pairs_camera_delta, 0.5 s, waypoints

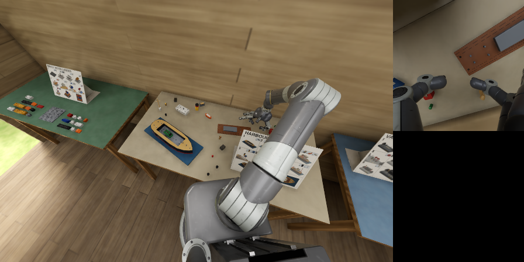R 448 -38 1038, 0 58 82, -72 -57 40, 44, tips 0 -35 158, 30 124 157, 0 32 160, -30 125 157. Base. Camera 927, 0 -57 -82

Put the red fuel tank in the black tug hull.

position x=+153 y=+14 z=+34 rotation rx=+0.2 ry=-11.2 rz=-16.5 grip=+1 thumb thumb_x=+0 thumb_y=+0 thumb_z=+0 index index_x=+0 index_y=+0 index_z=+0 middle middle_x=+0 middle_y=+1 middle_z=+0 ring ring_x=+0 ring_y=+0 ring_z=+0 | base forward=+0 left=+0 turn_left=+0.0
